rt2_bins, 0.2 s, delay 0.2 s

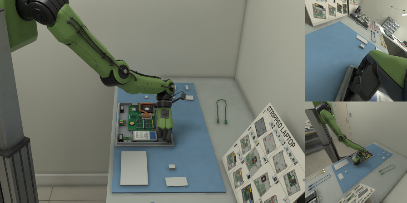R 346 -492 16, -1 -2 -100, -91 -41 2, 0, tips 17 38 103, 19 57 105, 6 43 70, -10 41 62. Base. Camera -930 -976 978, 80 35 -49, 42 -91 4

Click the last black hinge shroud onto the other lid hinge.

0 127 132 141 125 130 130 244 128 127 128 128 129 128 128 128 128 128 128 129 128 128 128
